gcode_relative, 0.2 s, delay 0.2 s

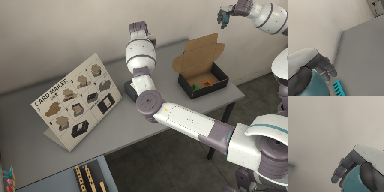R 708 -550 212, 13 -11 -98, 76 -63 17, 24, tips 22 36 153, 30 80 154, 5 81 154. L 931 -99 131, 14 4 -99, -24 97 1, 90, tips 21 -3 153, 30 -113 155, 5 -113 155. Base. Camera 126 790 1081, 45 -48 -75, -73 -68 0

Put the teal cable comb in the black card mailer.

T1 G91 G1 X0.0 Y0.0 Z0.0 A0.0 B0.0 C0.0 S24.5
T2 G91 G1 X14.5 Y-12.7 Z-20.4 A0.3 B-0.2 C0.7 S110.1
